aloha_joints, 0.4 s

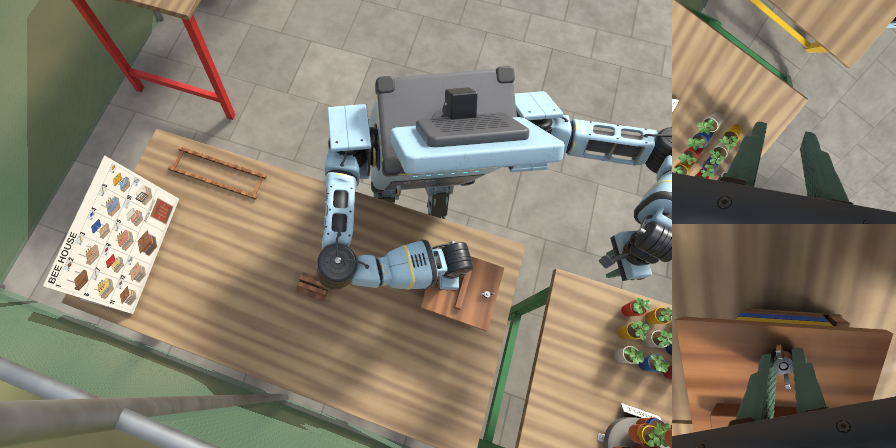R joints 111 15 -97 111 -89 84 -166, 363 -2 164, 0 -1 -100, -99 14 0, 17. L joints 136 73 -99 110 -76 104 -52, 403 401 324, 1 -1 -100, -100 1 -1, 34. Torso joints 472. Base. Camera 659 -291 1540, -34 -1 -94, 7 100 -3
[2.381, 1.278, -1.726, 1.920, -1.318, 1.809, -0.914, 0.31, 1.937, 0.253, -1.689, 1.941, -1.553, 1.462, -2.893, 0.15, 0.472, 0.000, 0.000, 0.000]

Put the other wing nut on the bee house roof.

[2.381, 1.278, -1.726, 1.919, -1.318, 1.809, -0.914, 0.31, 1.939, 0.252, -1.705, 1.938, -1.555, 1.446, -2.481, 0.00, 0.472, 0.000, 0.000, 0.000]
